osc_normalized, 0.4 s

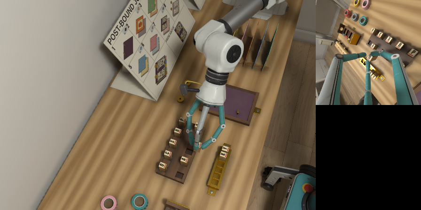R 511 177 109, -5 61 -79, 8 -78 -62, 18, tips 0 -14 198, 15 6 199, -15 7 199. Camera 374 518 966, 31 -41 -86, -87 -48 -8

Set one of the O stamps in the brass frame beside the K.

[-0.362, -0.029, -0.033, 0.011, 0.005, 0.009, 0.96, 0.000, 0.000, 0.000, 0.000, 0.000, 0.000, 0.000, 0.000, 0.000]
